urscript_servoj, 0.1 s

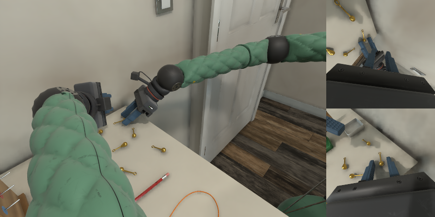R joints 78 -19 -85 69 -125 43 25, 685 630 16, 28 76 -59, 94 -34 0, 34. L joints 42 103 -50 103 150 -43 32, 658 682 120, 63 -57 -53, 49 -24 84, 28. Torso joints 535. Camera 180 788 439, 67 -42 -61, -57 -82 -6
servoj([1.3619, -0.3317, -1.4907, 1.2048, -2.1741, 0.7442, 0.4446]) # right
rq_move(176) # right
servoj([0.7330, 1.8016, -0.8663, 1.7913, 2.6106, -0.7519, 0.5552]) # left
rq_move(190) # left
set_torso([0.535])

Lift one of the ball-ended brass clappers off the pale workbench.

servoj([1.3622, -0.3332, -1.4902, 1.2013, -2.1709, 0.7443, 0.4414]) # right
rq_move(254) # right
servoj([0.7328, 1.8004, -0.8659, 1.7898, 2.6102, -0.7526, 0.5553]) # left
